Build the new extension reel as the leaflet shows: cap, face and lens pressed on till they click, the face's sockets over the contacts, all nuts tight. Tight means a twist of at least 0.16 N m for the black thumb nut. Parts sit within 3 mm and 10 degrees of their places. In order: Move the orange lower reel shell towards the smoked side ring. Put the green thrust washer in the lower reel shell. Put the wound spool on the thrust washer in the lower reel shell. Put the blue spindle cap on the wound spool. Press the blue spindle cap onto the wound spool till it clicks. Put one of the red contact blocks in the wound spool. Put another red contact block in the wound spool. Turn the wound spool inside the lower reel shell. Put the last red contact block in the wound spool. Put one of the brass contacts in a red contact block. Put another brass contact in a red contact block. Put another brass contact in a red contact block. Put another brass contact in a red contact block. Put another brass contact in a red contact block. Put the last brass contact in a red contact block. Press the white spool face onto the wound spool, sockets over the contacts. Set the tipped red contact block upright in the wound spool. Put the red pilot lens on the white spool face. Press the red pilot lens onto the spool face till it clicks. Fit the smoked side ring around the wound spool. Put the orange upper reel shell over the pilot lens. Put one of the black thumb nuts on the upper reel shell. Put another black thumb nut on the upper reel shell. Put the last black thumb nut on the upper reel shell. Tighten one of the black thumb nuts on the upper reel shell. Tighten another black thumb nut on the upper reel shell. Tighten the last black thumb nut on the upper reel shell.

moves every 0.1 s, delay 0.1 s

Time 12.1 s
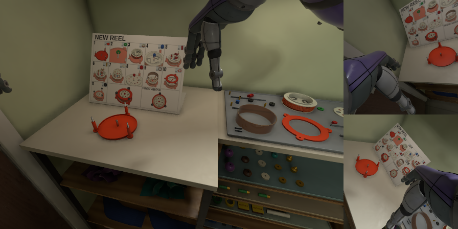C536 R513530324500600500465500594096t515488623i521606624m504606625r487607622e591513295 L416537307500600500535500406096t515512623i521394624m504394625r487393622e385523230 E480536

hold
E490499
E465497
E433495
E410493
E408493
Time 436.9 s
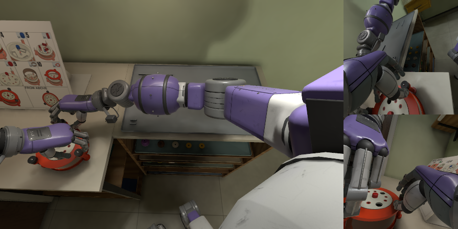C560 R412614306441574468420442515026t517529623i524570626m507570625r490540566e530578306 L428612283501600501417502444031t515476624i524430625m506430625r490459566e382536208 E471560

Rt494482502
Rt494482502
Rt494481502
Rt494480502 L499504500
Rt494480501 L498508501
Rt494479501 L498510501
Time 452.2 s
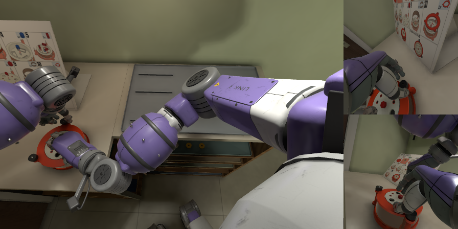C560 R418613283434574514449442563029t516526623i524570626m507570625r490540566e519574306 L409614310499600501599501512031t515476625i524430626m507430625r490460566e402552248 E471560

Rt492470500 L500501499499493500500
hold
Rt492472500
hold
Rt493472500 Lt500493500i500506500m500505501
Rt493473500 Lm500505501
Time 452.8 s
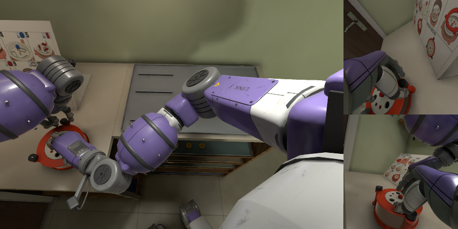C560 R418613282434574514449442563029t515526623i524570626m507570625r490540566e519573306 L409614309499600500597501524031t515476625i524430626m507431625r490460566e403553249 E471560

Lt500493500i500506500m500505500
Lt500497499i500502500m500502499
Lt500493498i500502499m500503498r500500499
Lt501489496i499504498m499504498r500500497
L499501500500512500500t501489496m499504498
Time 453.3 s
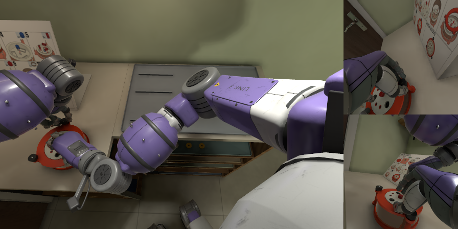C560 R418613282434574514449442563029t516526623i524570626m507570625r490540566e519573306 L409614309499600500597501524017t515469624i524437625m507437625r490460565e403553249 E471560

Rt493474500 L499501500500533500500i499504499r500500497
L499500500500549500500t500489497i500505499m500505499r500500497e473484470
Rt492474500 L499500499500556500500t500488497i500506499m500505499r500500497
L499500500500556500500r500500497e472480460
Rt492475501 L499500500500557500500t500487496m500505498r500499497
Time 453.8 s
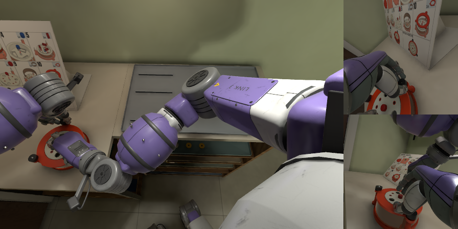C560 R417614283434574514449442563029t516526622i524570626m507570625r490540566e519574306 L409615309498600500590502457015t516468624i524439625m506438625r490460560e391546235 E471560

L499501500500556499500e479481461
Rt493476501 L499501500501557499500
L499501499501554499500r500499498e487478475
L499501500500546499500
L500501500500543499500e496470502
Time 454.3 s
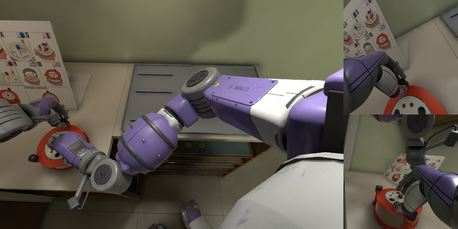C560 R418613282434574514448442563028t515527623i524570626m507570625r490540566e519574306 L409615309499600501517501402015t516468624i524439625m506438624r490458557e384536221 E471560

Rt493474501 L499500501500536499500
L498500501501527499500
L498500502501522500500e502496507
L498500502500521500500e501514499
Rt492475501 L499500502500522500500
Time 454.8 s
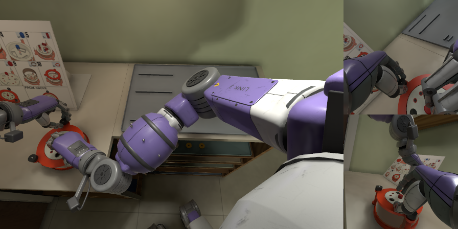C560 R417614283434574514449442563029t516526623i524570626m507570625r490540566e519573306 L409615309500600502465502406015t516468624i524439625m506438624r490458556e384529225 E471560

L499500502500527500500e503532497
L499500502500536500500e507539504
Rt493474501 L499500501500543500500
L499500502500550499500
L499500502500554499500t498487496r499499500
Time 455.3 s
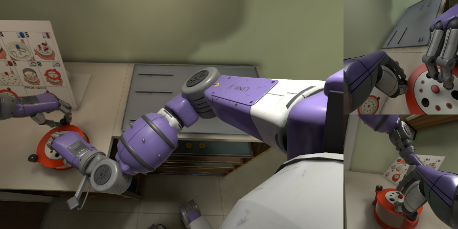C560 R418613282434574514449442563028t515527623i524570626m507570625r490540566e519573306 L409614309501600501419501442015t517468624i524439625m506438624r490458556e388543230 E471560

L500501502500556500500
L500500502500553500500
Rt493473501 L500500502499535500500
L501500501
L500500500499503501500t497488496i498507497
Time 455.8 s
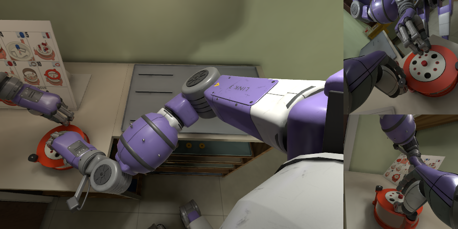C560 R418613282434574514449442563028t516527623i524570626m507570625r490540566e519573306 L409614309503600501401503517015t516468624i524438625m506438625r489457556e401546250 E471560

hold
Rt493472501
L500500501499501500500t499491498i499505499m500504499
L499500500499506500500t500497500i500502500m500502500e507496508
L499499500499506501500t500501500i500499500m500499500
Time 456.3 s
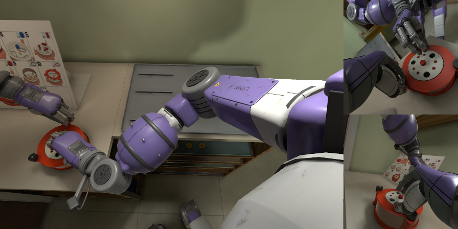C560 R418613283434574514449442563028t515527623i524570626m507570625r490540566e519573306 L409614309502600500402502519015t515468624i523437625m506437625r489457556e402546252 E471560

Rt493471500 L499499501499486501500
L499500500500461500500t500502499i500499499m500498499
L498500498500445500500t500502500i500498500m500497500e461498441
L499499498500442499500t500503500i500497500m500497500
L500499499501446499500
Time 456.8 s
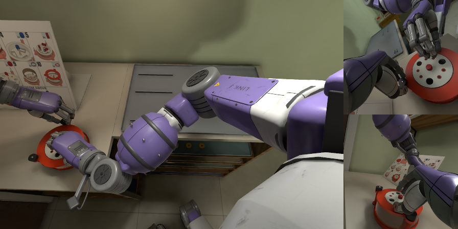C560 R418613283434574514449442563029t515526624i524570626m507570625r490540566e520573306 L408614310500600500405500469022t516471624i524434625m506434625r489457556e390544234 E471560

L500500499501448499500e481484460
Rt493471500 L500499499501456499500t500502500r500502504
L501499500501465499500m500499500r500501505
Rt493471500 L501501500500472499500r501501505
Rt493470500 L501500500500474500500i500499500r501501505e496481499
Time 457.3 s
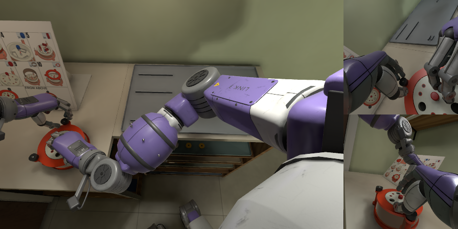C560 R417613283434574514449442563029t515526624i524570626m507570625r490540566e519573306 L408615309500600501453501412026t515474624i524433625m506432625r489458560e384537221 E471560

L500500499500474500500r500501504
L501500500500471499500r500501503
L500500500500469499500
L500500501501468500500r500500501
L499500501501463501500r500500501
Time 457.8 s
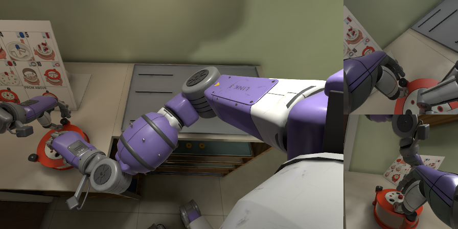C560 R418613283434574514449442563029t515526624i524570626m507570625r490540566e519573306 L409614309500600501501501400027t515474624i524432625m506432625r490460565e384537219 E471560

Rt493470499 L499501502500453500500e508519514
L500500502500446500500
L500500502500442501500
L500501501500441501500e523520542
Rt494472500 L500501501500441501500
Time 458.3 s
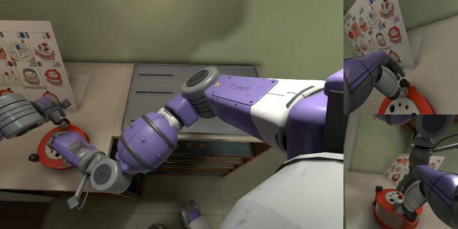C560 R418613283434574514449442563030t515525623i524570626m507570625r490540566e519573306 L409614309499600501577501436027t515474624i524432625m506432625r490460566e390548232 E471560

Rt494473500 L501501501499443500500
Rt494474500 L501502500499442500500e533517541
Rt494475500 L500501500498441500500e533510540
Rt494476501 L500501500498441500500e531497539
Rt494477501 L501501501499442500500e529491536
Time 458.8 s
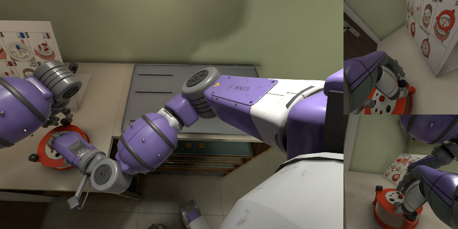C560 R418613283434574514449442563029t516526622i524570626m507570625r490540566e519574306 L409614309499600500595501532027t515474624i524432625m506432625r490460566e406554252 E471560

Rt494477501 L500501501499443500500e528488532
L500502500499455500500e522492523
L500500501500477500500
Rt494477501
hold
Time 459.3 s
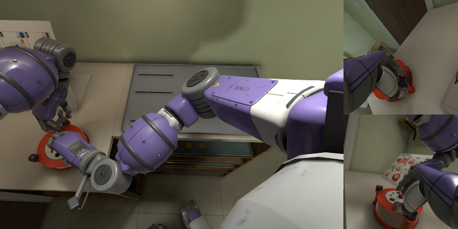C560 R418613282434574514448442563029t516526622i524570626m507570625r490540566e519574306 L409614309499600499550502587027t515474624i524432625m506432625r490460566e414550261 E471560

hold
Rt494478502
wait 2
Rt494478501
L500501500t500497500i500504500m500504500
Rt494478502 L501501500
Lt500497500i500504500m500504500
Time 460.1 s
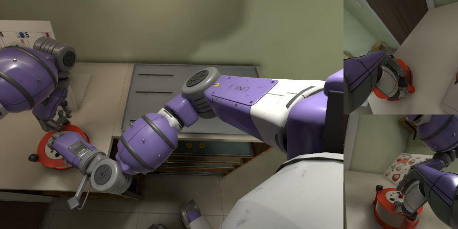C560 R418614282434574514448442563028t516527622i524570626m507570625r490540566e519574306 L409615309499600499550502586024t515473624i524434625m506434625r490460566e414550261 E471560

Lt500497500i500504500m500504500
Rt494477502
Lt500501500i500499500m500499500
Lt500496499i499501499m500501499r500500499
Rt494476502 Lt501491497i499504498m500504498r500500497
L500500500500511500500t501488497i499506499m500506498
L499500500500532500500i499506499r500500497
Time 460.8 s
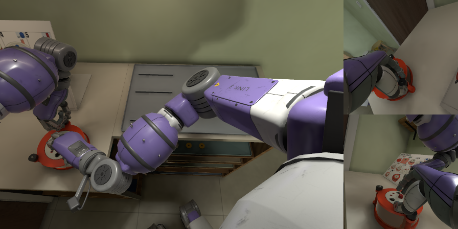C560 R418613282434574513448442563028t516527623i524570626m507570625r490540566e519573306 L409615309499600499551502586016t516468623i523437625m506438624r490460564e413550261 E471560

Rt493475501 L498500500500548500500r500500497e474490482
Rt493474501 L499500500500554500500t500489497i499507498m500506498
L499500500500554500500r500500497
L499501500500555500500e471484473
Rt493473501 L499500500500555500500r500499497
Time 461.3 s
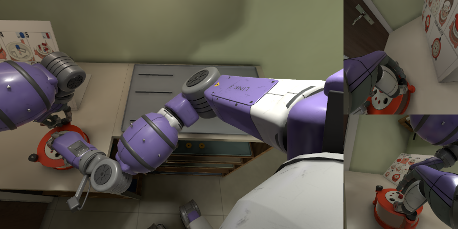C560 R418613282434574513448442563028t516527623i524570626m507570625r490540566e519573306 L409615309498600500598502518014t516468624i523438625m506439624r490460560e399545249 E471560

L499500500500554500500
Rt493473501 L499501500500555500500e473482463
L499500500500555499500t500488496r500499499
Rt493472500 L499500500500555499500e479482462
L499501500500554499500
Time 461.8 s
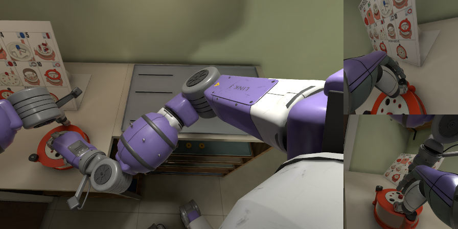C560 R418613283434574514448442563028t515527624i524570626m507570625r490540566e519573306 L409615309499600501571502429014t516468624i524438625m506439625r490458557e387536232 E471560

L499501500500555499500t499489497r500499499e488480474
Rt493471500 L499501500500554499500
L499501500500548499500e500465506
L499501501500533499500
L500501501500522498500
